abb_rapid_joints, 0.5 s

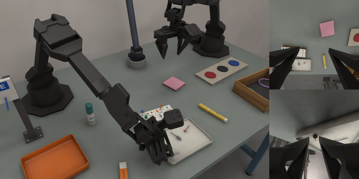R joints 22 34 88 48 39 -82, 541 -172 23, 22 60 -77, -94 34 0, 22. L joints 65 37 39 -1 103 64, 282 -3 200, 2 -1 -100, 1 100 -1, 66. Camera 842 -463 596, -69 37 -62, 48 88 -1
T_ROB_R: MoveAbsJ [22.1,34.3,88.5,48.4,38.8,-81.8], vmax, fine, tool0;
T_ROB_R: g_MoveTo 21.5;
T_ROB_L: MoveAbsJ [65.2,37.0,39.1,-0.8,103.1,64.4], vmax, fine, tool0;
T_ROB_L: g_MoveTo 66.0;

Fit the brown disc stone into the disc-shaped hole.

T_ROB_R: MoveAbsJ [22.1,34.5,88.5,47.9,39.1,-81.8], vmax, fine, tool0;
